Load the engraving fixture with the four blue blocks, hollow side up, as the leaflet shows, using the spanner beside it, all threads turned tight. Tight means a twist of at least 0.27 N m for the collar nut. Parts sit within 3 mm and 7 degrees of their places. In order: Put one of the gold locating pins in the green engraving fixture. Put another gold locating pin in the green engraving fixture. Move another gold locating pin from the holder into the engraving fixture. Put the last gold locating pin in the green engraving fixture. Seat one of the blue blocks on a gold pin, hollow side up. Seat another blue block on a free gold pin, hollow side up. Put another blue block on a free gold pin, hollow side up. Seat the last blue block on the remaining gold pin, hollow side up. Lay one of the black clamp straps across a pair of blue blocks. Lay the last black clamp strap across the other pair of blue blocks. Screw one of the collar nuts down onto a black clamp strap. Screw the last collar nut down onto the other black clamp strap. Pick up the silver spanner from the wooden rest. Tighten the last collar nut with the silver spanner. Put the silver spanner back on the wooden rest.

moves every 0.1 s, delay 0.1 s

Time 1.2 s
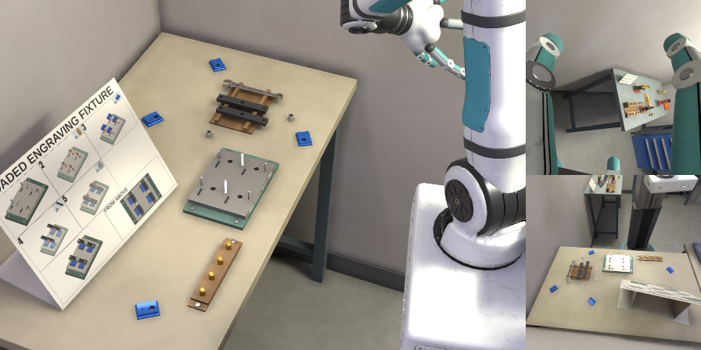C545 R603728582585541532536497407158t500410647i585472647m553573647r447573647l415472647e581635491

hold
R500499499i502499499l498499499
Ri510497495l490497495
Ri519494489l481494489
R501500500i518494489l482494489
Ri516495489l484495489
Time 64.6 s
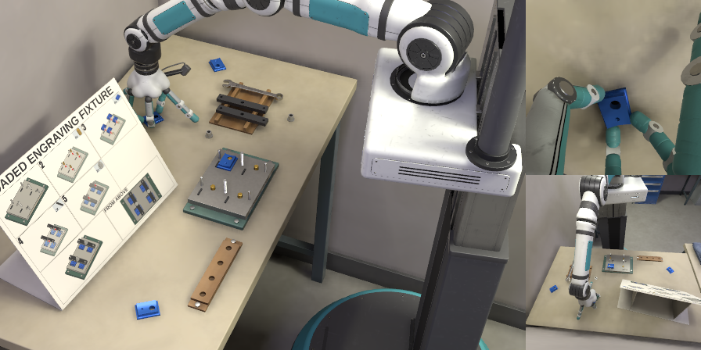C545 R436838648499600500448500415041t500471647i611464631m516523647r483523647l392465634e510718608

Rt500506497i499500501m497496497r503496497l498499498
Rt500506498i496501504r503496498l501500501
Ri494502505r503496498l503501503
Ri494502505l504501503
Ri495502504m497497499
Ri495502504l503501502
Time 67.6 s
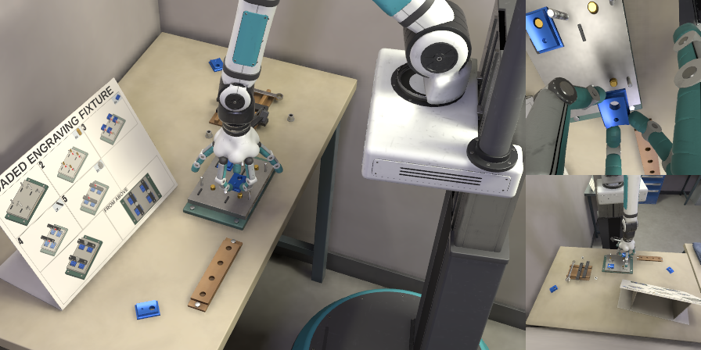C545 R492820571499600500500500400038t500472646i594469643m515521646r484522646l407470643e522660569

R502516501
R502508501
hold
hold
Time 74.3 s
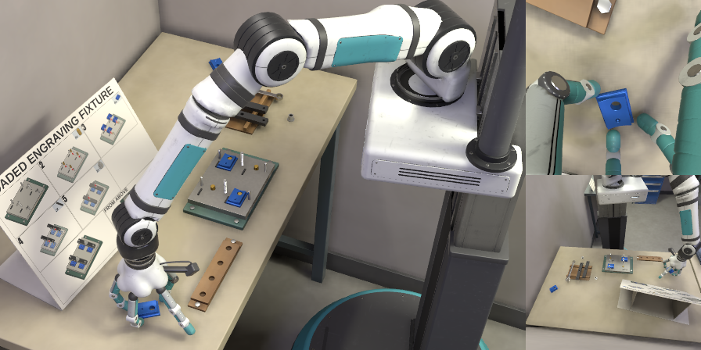C545 R448838498500600500419500441058t500463646i610465632m522530646r478530647l387463629e510699528

Rt500502500m498497500r502497500
Rt500504500m497496500r503496500
Rr503496500
Rt500504501m497496500r503496500
Rt500504501m497496500r503496500
Rt500504500m497496500r503496500
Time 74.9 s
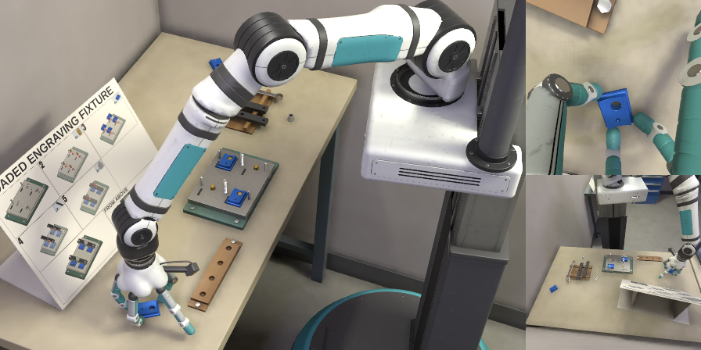C545 R448838498500600500419500441049t500467646i610465632m519527646r481526647l387463629e510699528

Rt500506500m497496500r503496500
Rt500502499m500499499r501499499
Rt500504498i502499498m498498498r502497498l502501502
Rt500506497i499500501m497497498r503496497l506502505
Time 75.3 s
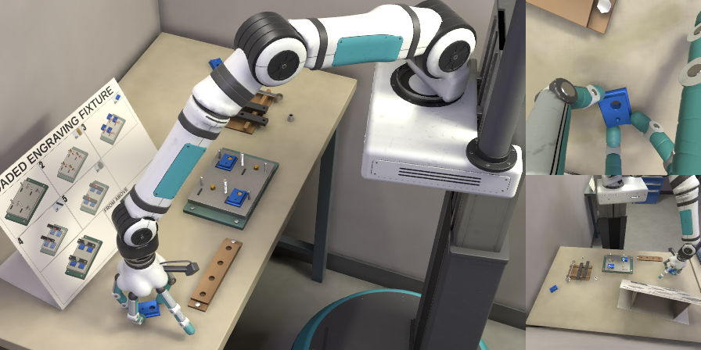C545 R448838498500600500419500441042t500471647i610465632m517523647r483523647l387463629e510699528

Ri496501503r503496498
Ri495501504m497497499l506502505
Ri495501504l506502505
Ri495502504l506502505
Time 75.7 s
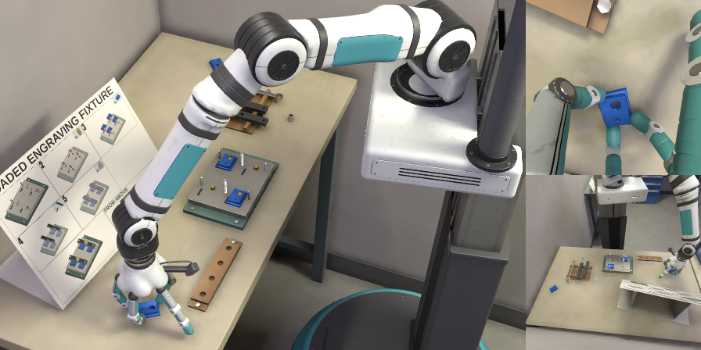C545 R448838498500600500419500441040t500472646i605466636m517523646r484523646l393466634e510699528

Rl506502504
R501497501i498501501l506502504
R501493501i499500500l506502504
R503488505500499500500i499500501l506502504
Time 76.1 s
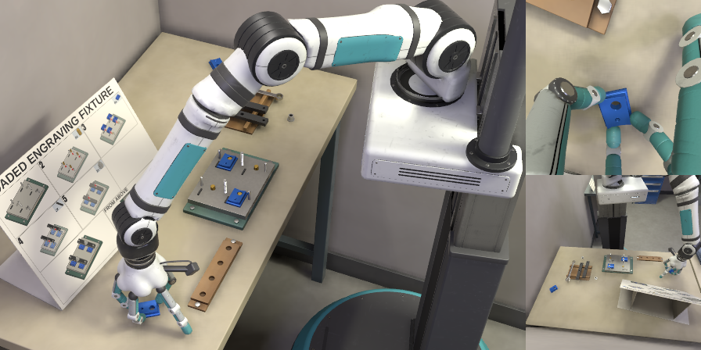C545 R448838498500600500419500441040t500472646i601467639m517522646r484523646l401468640e510699528

R508484512500497500500i496501503
R515482526500493500500
R523483542500488500500i500500499
R529486552500486500500
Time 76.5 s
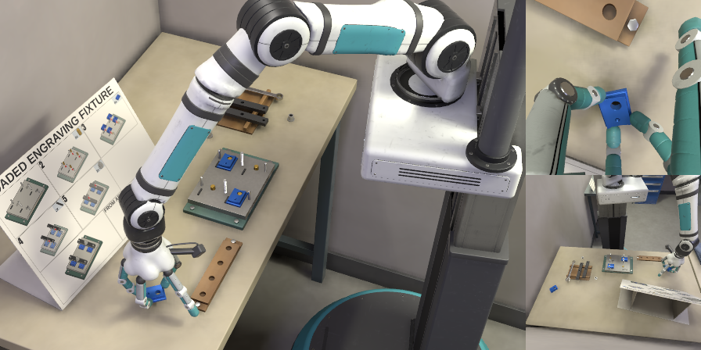C545 R452831506500600500424500435040t500473646i598468641m517522646r484523646l405469643e511691530

R531487554500485500500i501500499
R530487554500485500500i496501502
R530487554500485500500i494502504
R530487555501485500500
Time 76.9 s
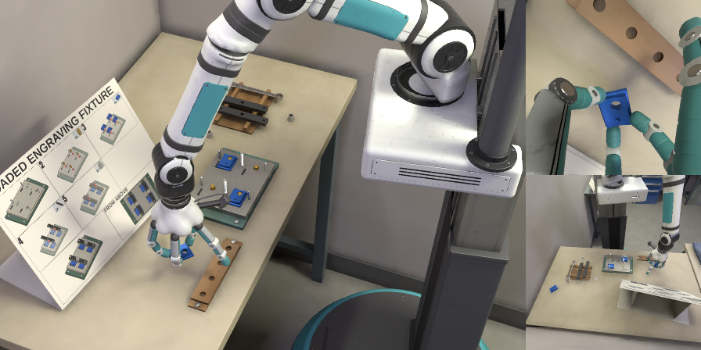C545 R465826529499600500440499420040t500473646i597468641m517522646r484523646l406469643e514676542

R530486555501485500500
R530486554501485499500
R531487554501485499500
R531487554500485500500
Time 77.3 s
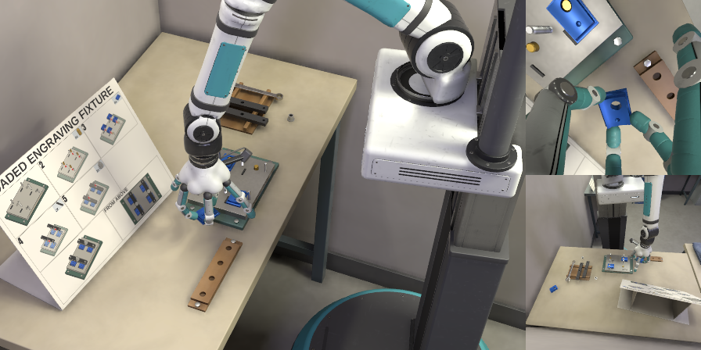C545 R478820552499600500460500408040t500473646i594469643m517522646r484523646l406469643e518665555

R530487554500485500500
R530487555501485500500
R530487554501485500500
R529488553501485500500
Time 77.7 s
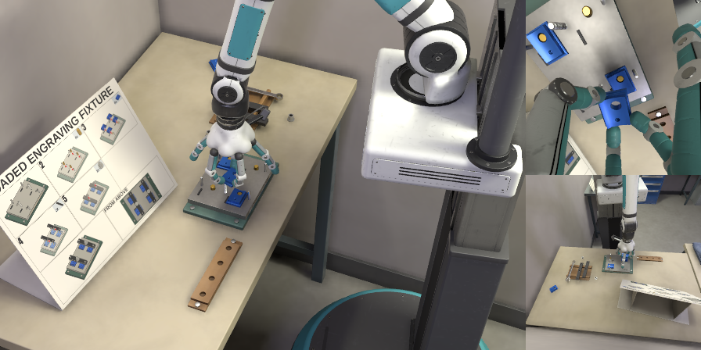C545 R491815576499600500481499402040t500473646i594470643m517522646r484523646l406469643e524657570

R528490551501486500500
R522499539501489499500
R511513521501494499500
R503525507t500504498m496497498r504496498
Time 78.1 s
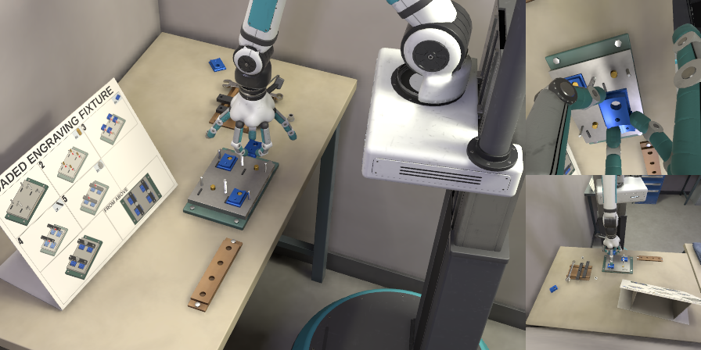C545 R501813593499600500498500400040t500473646i594470643m517522646r484523646l406469643e531653583

R500529501
R500526500
R501520500
R501512500500500501500
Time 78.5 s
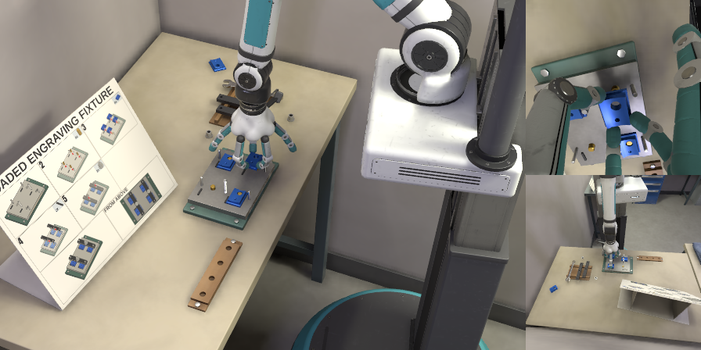C545 R501825595500600500500500400039t500473646i594470643m516522646r484523646l406469643e523662587

R502505500
hold
hold
hold
R501500501499499500500
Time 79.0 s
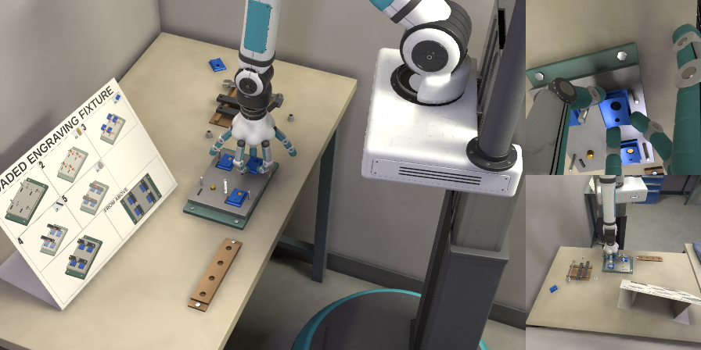C545 R501828595499600500500500400039t500473646i594470643m516522646r484523646l406469643e521665588

R501501501499498500500
R501502501499498500500
R501503501
R501504501
